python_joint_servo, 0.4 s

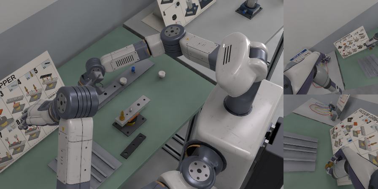R joints 75 20 -96 65 103 -39 -16, 625 5 79, -16 12 -98, 59 81 1, 1, tips 15 33 124, 16 55 126, 7 44 67, -10 40 60, -21 40 55. L joints 101 65 -43 110 87 -115 40, 433 342 547, 0 0 -100, -100 0 0, 96, tips 15 12 123, 21 -106 124, 4 -106 125, -13 -107 122, -28 -104 102. Torso joints 809. Base. Camera -26 794 1435, 27 -58 -76, -87 -49 6
right.servo_j([1.302, 0.350, -1.684, 1.137, 1.805, -0.676, -0.282])
right.gripper.move(0.001)
right.move_thumb(0.015, 0.033, 0.124)
right.move_index(0.016, 0.055, 0.126)
right.move_middle(0.007, 0.044, 0.067)
right.move_ring(-0.010, 0.040, 0.060)
right.move_little(-0.021, 0.040, 0.055)
left.servo_j([1.757, 1.132, -0.747, 1.919, 1.520, -2.010, 0.697])
left.gripper.move(0.096)
left.move_thumb(0.015, 0.012, 0.123)
left.move_index(0.021, -0.106, 0.124)
left.move_middle(0.004, -0.106, 0.125)
left.move_ring(-0.013, -0.107, 0.122)
left.move_little(-0.028, -0.104, 0.102)
torso.move(0.809)
base.move(0.000, 0.000, 0.000)

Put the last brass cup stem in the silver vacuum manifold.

right.servo_j([1.383, 0.679, -1.745, 1.575, 1.739, -0.657, -0.168])
right.gripper.move(0.000)
right.move_thumb(0.016, 0.043, 0.121)
right.move_index(0.018, 0.044, 0.122)
right.move_middle(0.007, 0.044, 0.065)
right.move_ring(-0.010, 0.041, 0.057)
right.move_little(-0.021, 0.040, 0.053)
left.servo_j([1.761, 1.129, -0.747, 1.916, 1.520, -2.014, 0.696])
torso.move(0.808)
